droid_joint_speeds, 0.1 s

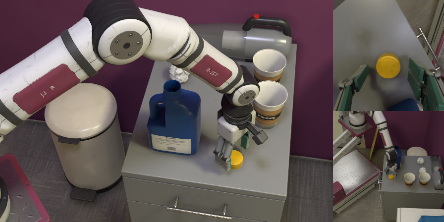R joints 99 61 -3 80 3 38 -113, 219 -601 42, -1 0 -100, -18 98 0, 71. Torso joints 286. Camera -355 -77 1125, 56 -33 -76, -55 -83 -5

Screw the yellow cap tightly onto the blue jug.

[0.00, 0.10, 0.00, -0.05, -0.01, -0.02, 0.00, 0.41, 0.000]
